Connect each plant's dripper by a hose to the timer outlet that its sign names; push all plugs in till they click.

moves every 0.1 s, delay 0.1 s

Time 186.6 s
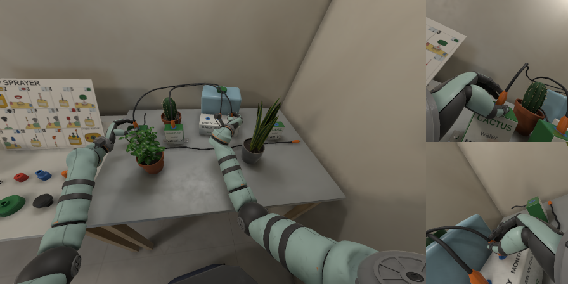C546 R529600397484517597598495517006t513531605i520548606m505553605e536610282 L423601368579520558553526419022t513478604i520443605m506443605e419606253 E484534

hold
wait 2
R501499499
R501498498
Rt500504498i499499499m500498499
Rt499496500i500505500m500502500
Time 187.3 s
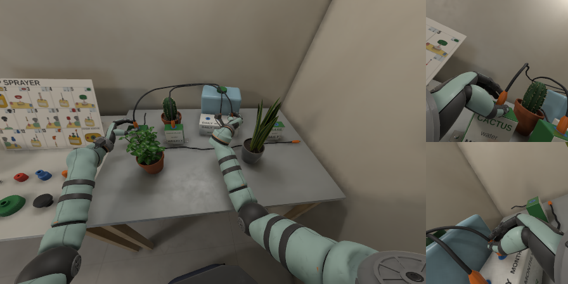C546 R529600397484517597598495517006t514532605i521548606m506553605e537610282 L423601368579520558553526419022t513478604i520443605m506443605e419606253 E484534

R501498499t499490500i500509500m500505500
Rt499489500i500509500
hold
Rt500496500
Rt500499500
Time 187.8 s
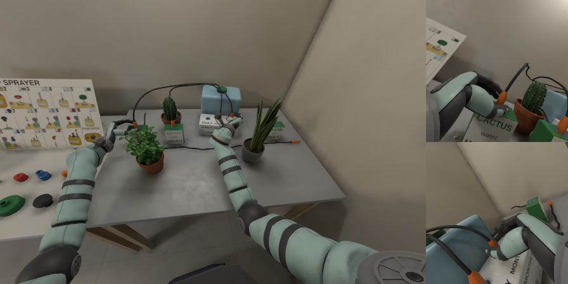C546 R529600396484518597598495517023t513522605i520557606m506557605e536610282 L423601368579520558553526419022t513478604i520443605m506443605e419606253 E484534

hold
R502500497
R504502496
R504503496
R503502497
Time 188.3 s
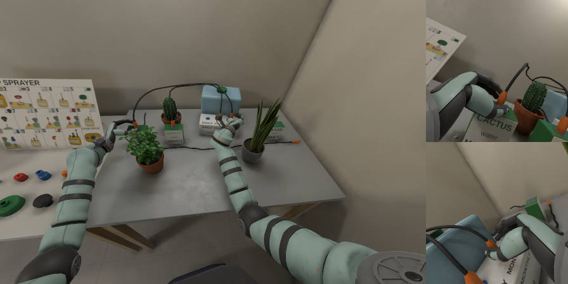C546 R530601396484517597598495517025t512521605i520558606m506558605e537611281 L423601368579520558553526419022t513478604i520443605m506443605e419606253 E484534

hold
hold
hold
R499496501
R497494504
R497495505
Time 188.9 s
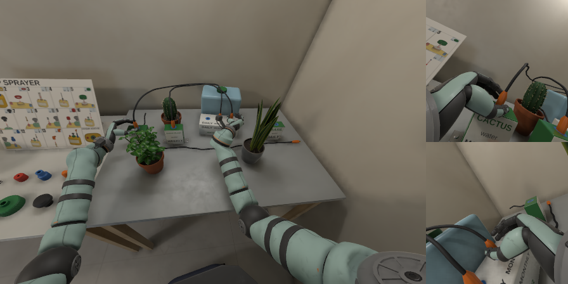C546 R530601396484517597598495517025t512521605i520558606m506558605e537611281 L423600368579520558553526419022t513478604i520443605m506443605e419606253 E484534

R497495503
R499497501
hold
hold
Rt500504500i500496500m500497500
Rt500506500i500494500m500495500
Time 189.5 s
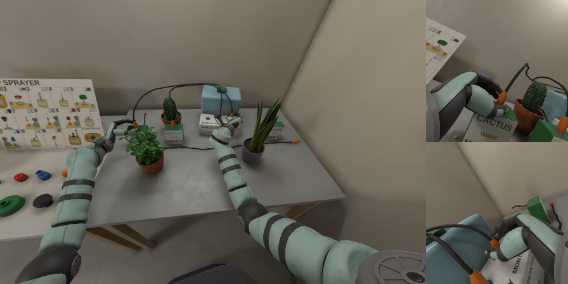C546 R529600398484517597598495517024t512521605i520558606m506558605e536609283 L423601368579520558553526419022t513478604i520443605m506443605e419606253 E484534

Ri500494500m500495500
Rt500505500i499494500m500495500
Rt500505500i499494500m500499500
R500498499t500505500i500494500
Rt500501500i500493500
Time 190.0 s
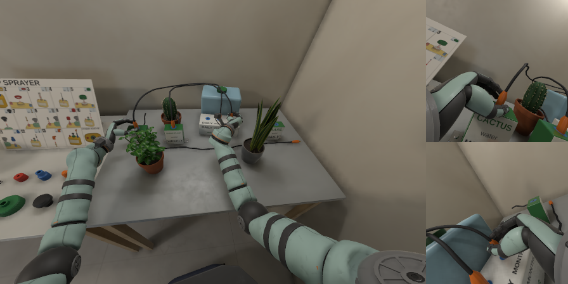C546 R529600398484517597598495517010t513528605i520549606m506553606e536609283 L423600368579520558553526419022t513478604i520443605m506443605e419606253 E484534

Rt500502499i500497499m500498499
Rt501507498i499495498m500495499
Rt501512496i498494497m499493498
Rt501512497
hold
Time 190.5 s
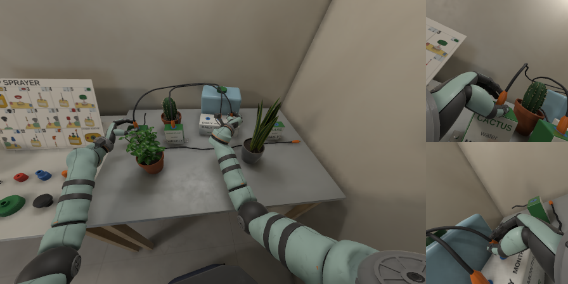C546 R528600398484517597598495517007t513529605i520546606m505551605e536609283 L423601368579520558553526419022t513478604i520443605m506443605e419606253 E484534

R502499499
hold
hold
hold
R502500499t501517494i498492497m500492497
R503501499t502523490i498489495m500489495
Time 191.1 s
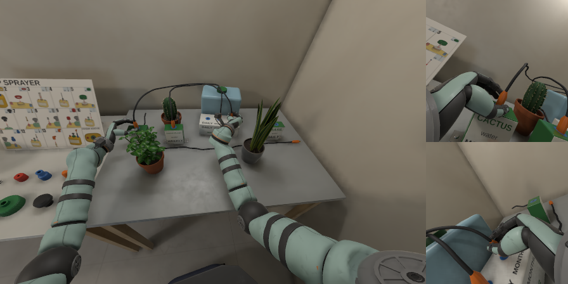C546 R529600398484517597598495517007t513529605i520546606m505551605e536609283 L423601368579520558553526419022t513478604i520443605m506443605e419606253 E484534

R504502498i498488495
R504503498
R503503499m499489495
R503503499
R503503499
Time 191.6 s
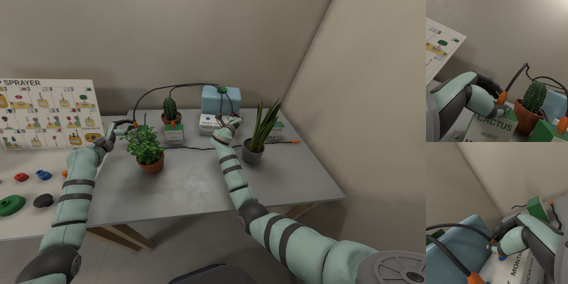C546 R530601398484517597598495517005t515530605i522546606m506551605e537610283 L423601368579520558553526419022t513478604i520443605m506443605e419606253 E484534

hold
Li500501501
hold
Rt501527488i495486494m499487494
R502505500t504538476i493480489m498481489
R501507500t505542471i493477487m498478487 Li500501499
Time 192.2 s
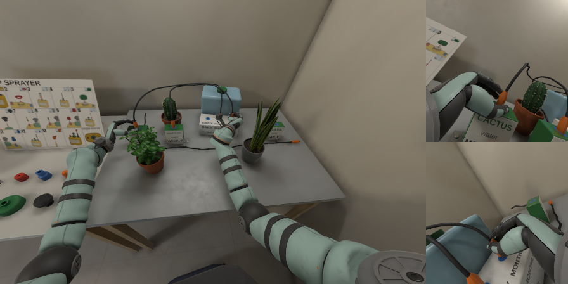C546 R530601398484517597598495517005t515530605i521546606m506551605e537610283 L423601368579520558553526419022t513478604i520443606m506443605e419606254 E484534

R501508499i494476487
R501509499
R500510500 Li499501499
R499511500
R499513500
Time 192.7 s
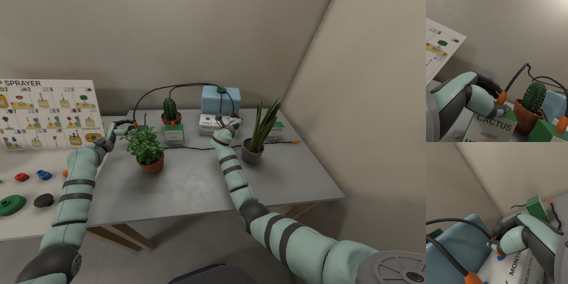C546 R530602398484516597598494517003t518533604i521548606m505551605e537610284 L423601368579520558553526419022t513478604i520443605m506443605e419606254 E484534

R499514500498500501500
Li500502500
hold
Li500503500
hold
hold
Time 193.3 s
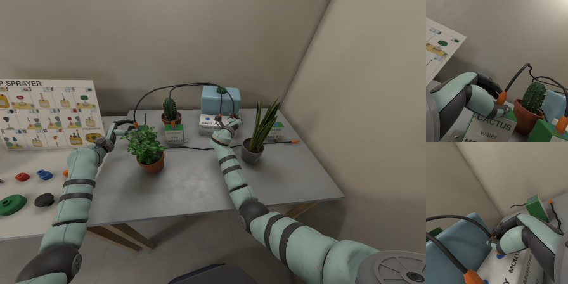C546 R529603399485516598598494517003t520535603i522549607m506552606e537610285 L423601369579520558553526419022t513478604i520443606m506443605e419606255 E484534

R499513500
hold
R499514500 Li500503499
hold
R499514500
R499515501
hold
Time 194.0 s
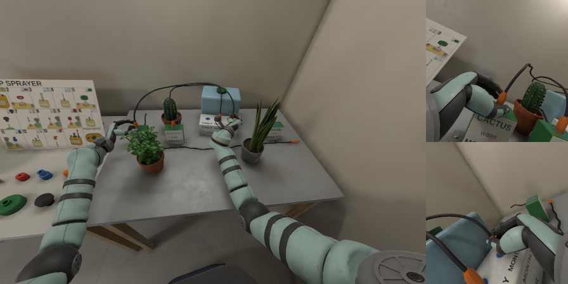C546 R529603399485516598598494517003t522536603i522550607m506552606e537610285 L423600369579520558553526419022t513478604i520443605m506443605e419606255 E484534

Li500503500
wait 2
R498514501
R497514502
R498514502t498536474i492471485m498475486
R501513502
R503511501
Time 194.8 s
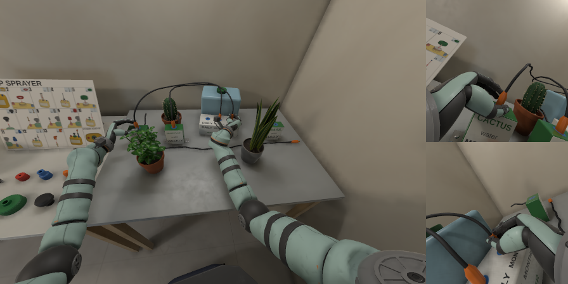C546 R528604399485516598598494517002t522537602i522551607m506553606e537609285 L423600369579520558553526419022t513478604i520444606m506443605e419606255 E484534

R503511501 Li499502499
R503511501
hold
Li500502499
hold
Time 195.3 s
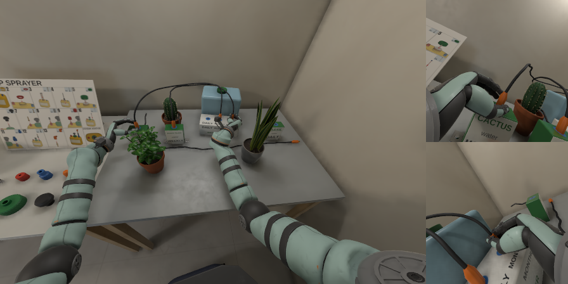C546 R529604400484516597598494517000t523538602i521548606m505551606e538609285 L423600368579520558553526419022t513478604i520444605m506443605e420606255 E484534

hold
hold
R502506499499500501500
R502501498t498534476i493476488
R501500498500500501500t497525485i495482492m499484491
R501499498t494503498i498498498m500497497 Li500501500
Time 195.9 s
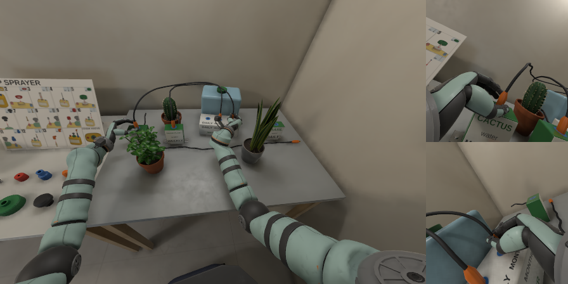C546 R529603399485517597598494517000t523538602i521547606m505549605e537609284 L423600368579520558553526419021t513478604i520445605m506443605e419606254 E484534

Rt491486503i499509500m501506500 L501498498
R501499497t490484502i500511500m501507500 Li500500501
Rt490484502i500511500m501507501
Rt495492500i500505500m500504500
Rt499498500i500501500m500501500 Li500499500
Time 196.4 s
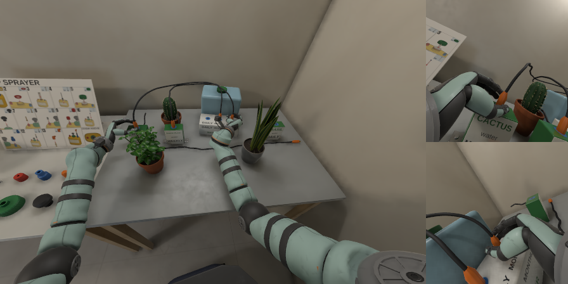C546 R529603398484516597598494517023t512521605i520557605m505557605e537610283 L423600367579520558553526419022t513478604i520444606m506443605e419606253 E484534

Rt501501500i500499500
Rt501502500m500499500
Ri500499500
R501500499
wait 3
R501498489500499499500t500497500i500503500m500503500 L493498493500500501500t500503500i500497500m500497500
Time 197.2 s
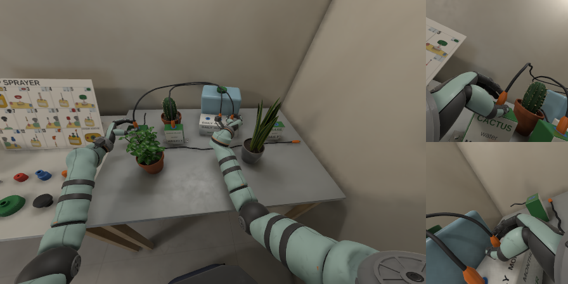C546 R529603398484516597598494517022t512522604i520557605m505557605e537610283 L423600367579520558553526419022t513478604i520443606m506443605e419606253 E484534

R501494480500498498500e506511486 L486495487499500503500
R495482476500497495500e511510488 L484486481498499508500
R489469475499496491500e507507491 L487476478498498513500
R485460478497496489500e499502496 L492468477497499514500
R483456482496497488500e499496506 L497464477497500513500
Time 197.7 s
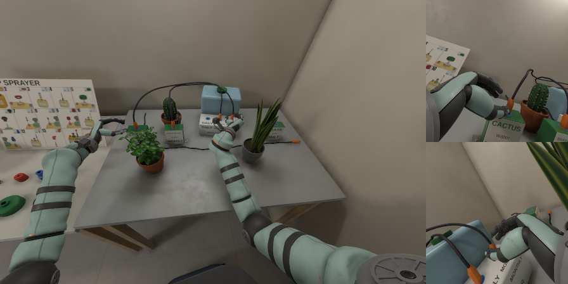C546 R526594387481520596596485522027t512519604i520560605m505559605e540614276 L416594359574534558550531419028t513481605i520440606m506440605e411607247 E484534

R485453484497498489500e503493514 L500463477498500513500
R489452485497498490500e509490520 L503464478497500513500
R492451485498496490500e514488525 L505467478497500513500
R495450486499495491500e518485528 L506468477497499513500
R498450486499493492500e519482529 L507470476497499514500
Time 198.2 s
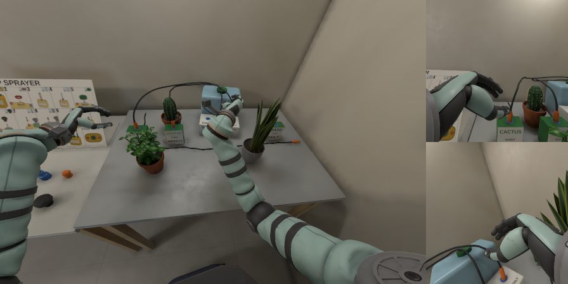C546 R519568378481529594590467529028t512519604i520560605m505560605e543611284 L416576347562554557542538418028t513481605i520440606m506440605e400603241 E484534

R501450486499491494500e513482524 L509471476497499514500
R504451487501489496500e509484519 L512471473496497514500
R506452488503486497500e509485517 L515472471496496515500
R507456490504484498500e513486515 L518475471497496514500
R508462493504484500500e516487513 L518477472497495513500e490480509
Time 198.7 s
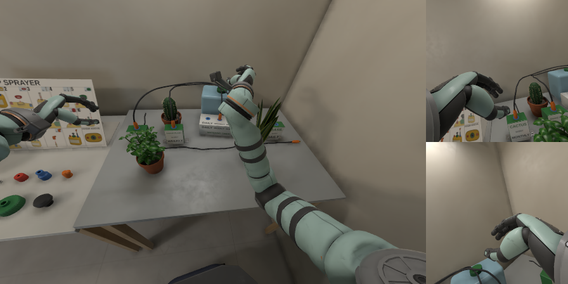C546 R519542371464530588578458546028t512519604i520560605m505560605e550601296 L421561332540572556536544418028t513481605i520440606m506440605e390594241 E484534

R507471495504485500500 L516482477497495513500
R506479497504487499500 L513487483497496512500
R504488498502490499500 L508492490497497509500
R502494498501494499500 L504496495498498506500
R501497499501497499500 L501498498499499503500
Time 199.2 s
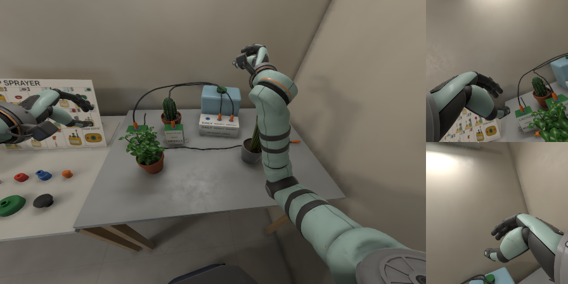C546 R521530369444527579564454561028t512519604i520560605m505560605e558596302 L426554323519581555534547418028t513481605i520440606m506440605e385583245 E484534

hold
L501498499
hold
B500499499
B501492489
B503478473
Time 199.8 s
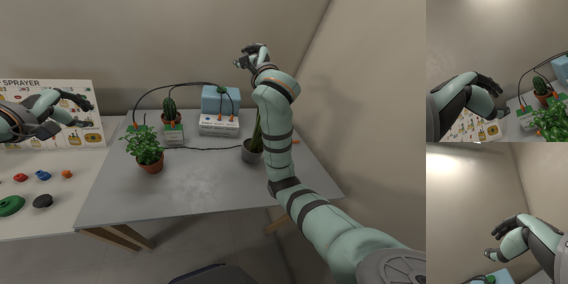C546 R521530369443526578563453562028t512519604i520560605m505560605e560596302 L427554323518582555533547418028t513481605i520440606m506440605e385582246 E484534

B505465457
B505456447
B505455445
B504460451
L495498494 B503472464
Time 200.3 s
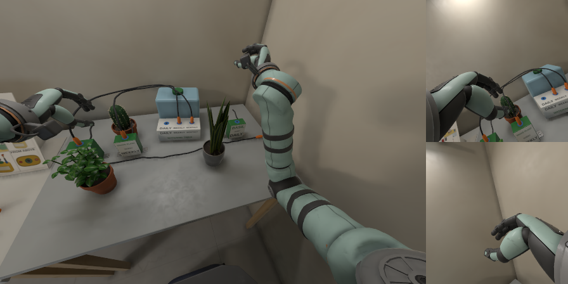C546 R522531369443526578563454562028t512519604i520560605m505560605e555596300 L427554323517582554533547418028t513481605i520440606m506440605e381581242 E484534

B501487482
hold
hold
hold
hold
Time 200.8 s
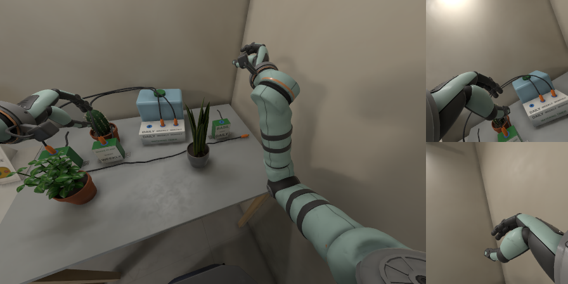C546 R521529369443526578563452562028t512519604i520560605m505560605e560596302 L426555323518582555534547418028t513481605i520440606m506440605e386582246 E484534

L505498501500500501500
hold
L500498498
hold
hold
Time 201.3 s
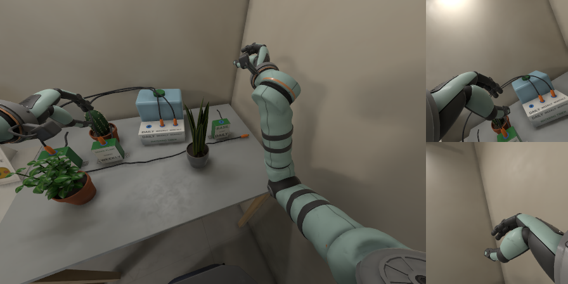C546 R521530369443526578563453562028t512519604i520560605m505560605e560596302 L426554323517582555533547418028t513481605i520440606m506440605e385582246 E484534

R501498499499498497500
R501498498497497493500
R501500496495496490500
R501501493493495487500
R501503491491495486500
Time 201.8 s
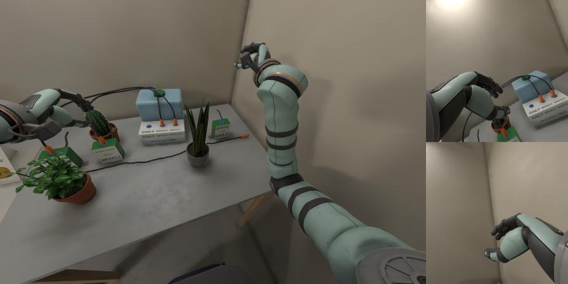C546 R521531368443538573554449567028t512519604i520560605m505560605e561594303 L426554323517582555533547418028t513481605i520440606m506440605e385582246 E484534

R500505490490495486500
R500507489490495485500
R500508488490495485500e498491506
R500510488490494486500
R500512489490493486500
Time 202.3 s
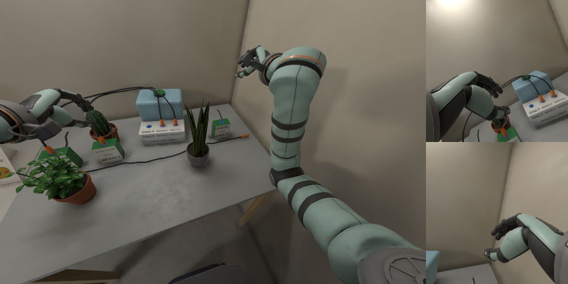C546 R521536363451565559532451581028t512519604i520560605m505560605e560589307 L426554323517582555533547418028t513481605i520440606m506440605e385582246 E484534

R500514491491493486500
R500516492491492487500
R501518494492491487500
R502519496493490487500
R503521499493490487500
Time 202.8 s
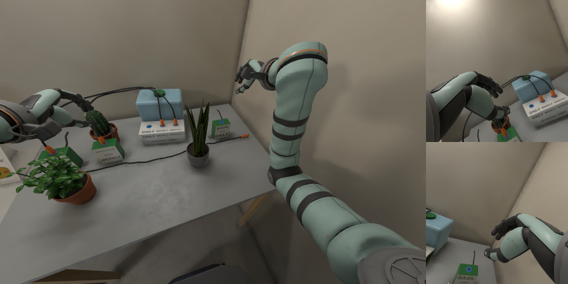C546 R522547358464584540507460591028t512519604i520560605m505560605e559588307 L426554323517582555533547418028t513481605i520440606m506440605e385582246 E484534

R505524502494489487500
R508527505495489487500
R511530509495489487500
R515533515496488487500
R518536520498488488500
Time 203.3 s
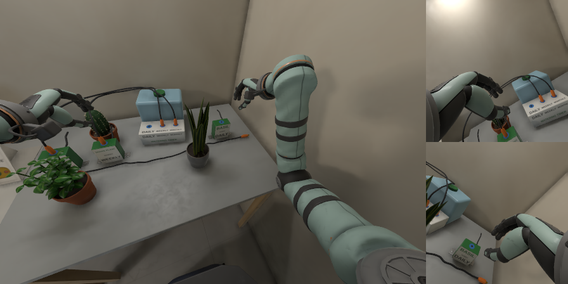C546 R526563361480595524478472593028t512519604i520560605m505560605e566591305 L426554323517582555533547418028t513481605i520440606m506440605e385582246 E484534

R521537523499490489500e512511489
R522537525500491490500e510510490
R522538525501492490500
R522538524501492490500
R520539523500492490500
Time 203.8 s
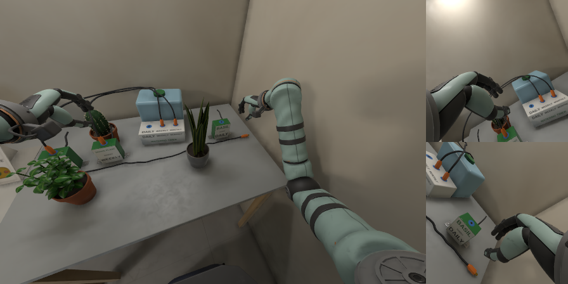C546 R538585375496598520456480587028t512519604i520560605m505560605e574596299 L426554323517582555533547418028t513481605i520440606m506440605e385582246 E484534

R517541520500493490500
R513540516500494490500
R509538511500494490500
R505530505499495492500
R502519502499497494500
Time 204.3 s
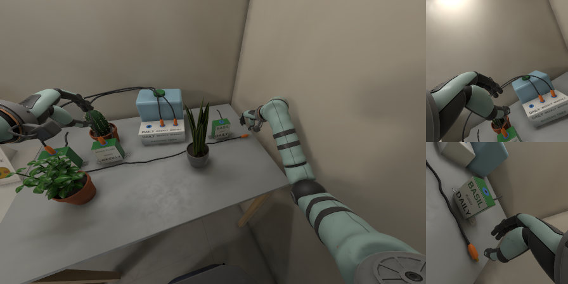C546 R546608384512598519442491581028t512519604i520560605m505560605e578598296 L426554323517582555533547418028t513481605i520440606m506440605e385582246 E484534

R500509500
R499501499500500499500
hold
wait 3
R500497499
hold
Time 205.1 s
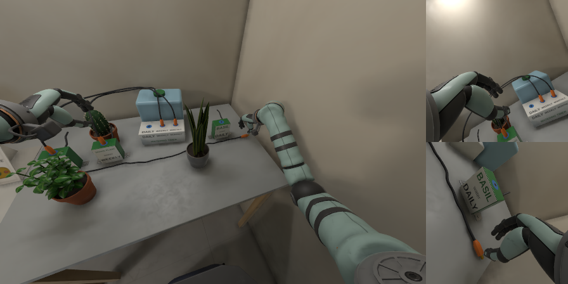C546 R546612385515597518440495580028t512519604i520560605m505560605e577598296 L426554323517582555533547418028t513481605i520440606m506440605e385582246 E484534

R500497499
hold
hold
hold
R499507498
R497515498500501500500
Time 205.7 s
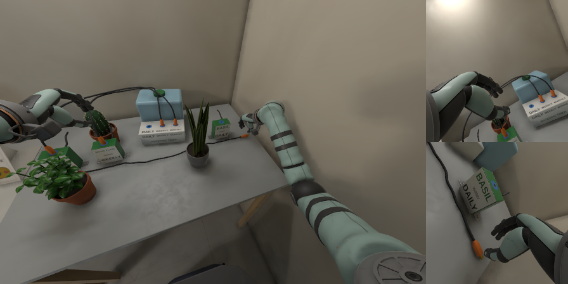C546 R546611385515597518440495580028t512519604i520560605m505560605e577598296 L426554323517582555533547418028t513481605i520440606m506440605e385582246 E484534

R498520499500502501500
R499522500
R500518500
R501513500
hold
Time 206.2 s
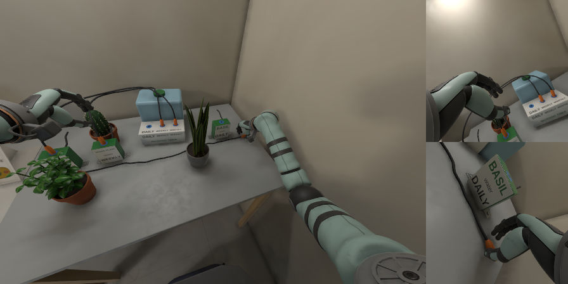C546 R545622385515597518442494581028t512519604i520560605m505560605e576601293 L426554323517582555533547418028t513481605i520440606m506440605e385582246 E484534

R501500499
Rt501500500
hold
Rt501503500i500497500m500497500
Ri500498500m500498500
R501499500t501509498i499496499m500496499
Rt502516496i499492498m500493497
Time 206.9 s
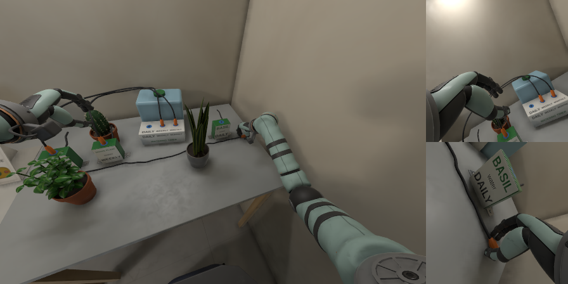C546 R546624385515597518442494581025t512520604i520558605m505558605e577602293 L426554323517582555533547418028t513481605i520440606m506440605e385582246 E484534

Rt502522493i499489497m500490496
hold
Rt501511496m499494498
Rt501512496m499493498
Rt501513495i499492498
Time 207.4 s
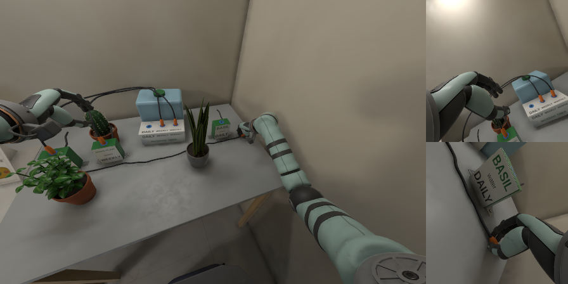C546 R546624386515597518442494581009t514531602i520553604m506553603e577602293 L426554323517582555533547418028t513481605i520440606m506440605e385582246 E484534

Rt501514495i499491498m500492498
Rm500492497
R500497499t501516494i499490497m500491497
R500489498t502517493m499490496
R500477498501500500500e496497505
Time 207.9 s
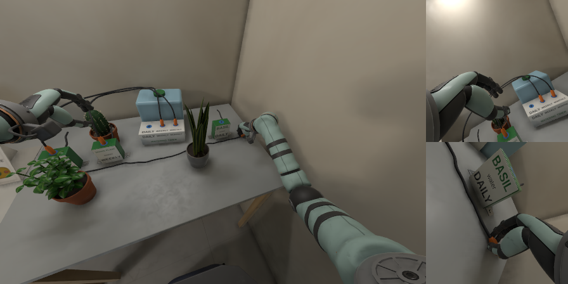C546 R546624386515597518442494581009t513531603i520552605m505552604e577602293 L426554323517582555533547418028t513481605i520440606m506440605e385582246 E484534

R499464498504500501500
R498456498506500503500
R498451498509501504500
R498450497511501505500t501518493i498490497
R498450497513500506500
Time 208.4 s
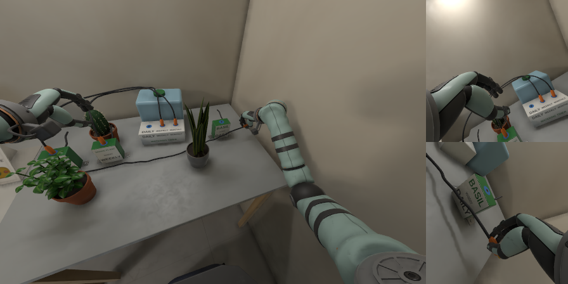C546 R545604385512596527443484580008t514531603i520552605m504552604e577599295 L426554323517582555533547418028t513481605i520440606m506440605e385582246 E484534

R498450497514500506500
R498451497515500507500
R498451497516500507500t502519492i498489496m500490496e497498502
R497451498516501507500
R497452498516501508500
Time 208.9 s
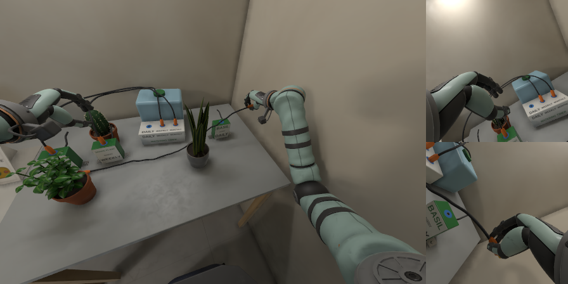C546 R544577385500586552446456572008t513531603i520552605m504552604e579598296 L426554323517582555533547418028t513481605i520440606m506440605e385582246 E484534

R497452498516500508500
R498452498515500507500
R498451498515501507500
R498451498515501507500e489492510
R498451498514501506500e488491511
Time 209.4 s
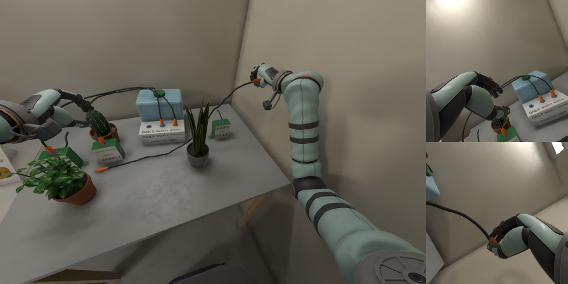C546 R542550385490566574455430556008t513531603i520551605m505551604e577594300 L426554323517582555533547418028t513481605i520440606m506440605e385582246 E484534

R498452499514501506500
R499452499513501506500
R499452498512501506500
R499455498511501505500
R500460498510501504500
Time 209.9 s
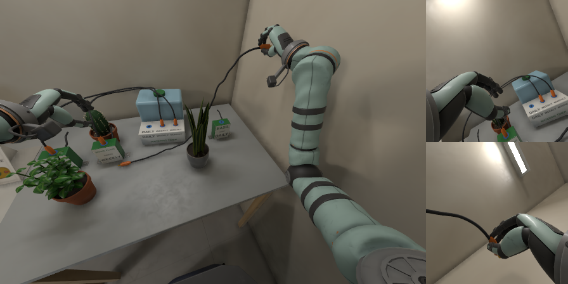C546 R541523385485544588465414537008t513531603i520551605m505551604e572586306 L426554323517582555533547418028t513481605i520440606m506440605e385582246 E484534

R500469499507501503500
R500479499505500502500
R500488498
hold
hold
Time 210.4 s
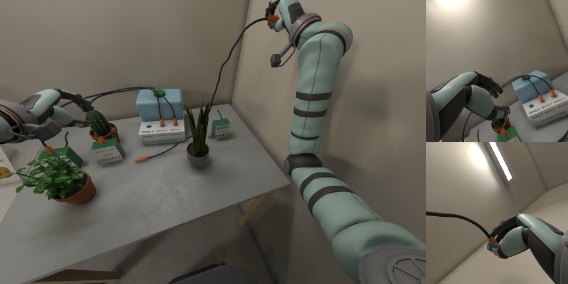C546 R540508386484533593470409527008t513531603i520551605m505551604e570580310 L426554323517582555533547418028t513481605i520440606m506440605e385582246 E484534

hold
hold
hold
R501499499
hold
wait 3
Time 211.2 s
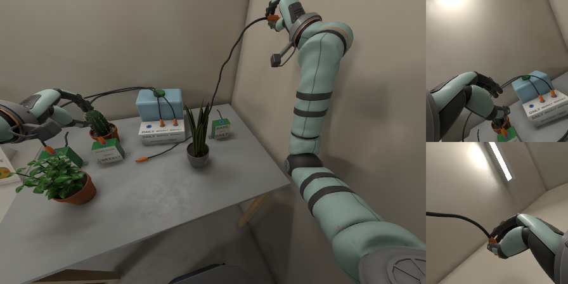C546 R541509386484533593470409527008t513531603i520551605m505551604e570580310 L426554323517582555533547418028t513481605i520440606m506440605e385582246 E484534

L499504501498501503500
L498512504497503506500
L497526508498505507500
L497539511500506508500
L501545513501505509500
L505547514500503509500
